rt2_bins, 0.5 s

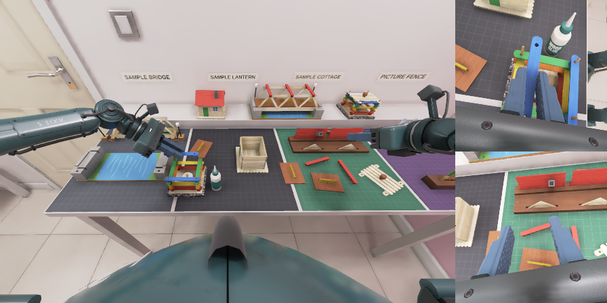R 464 -373 209, 75 15 -64, 20 -98 0, 44. L 479 158 125, 0 -73 -68, -100 1 -1, 13. Base. Head 0 46. Camera 110 0 512, 69 0 -72, 0 -100 0

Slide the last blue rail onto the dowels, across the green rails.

0 128 128 128 128 128 128 153 135 124 126 130 130 128 237 128 128 128 128 128
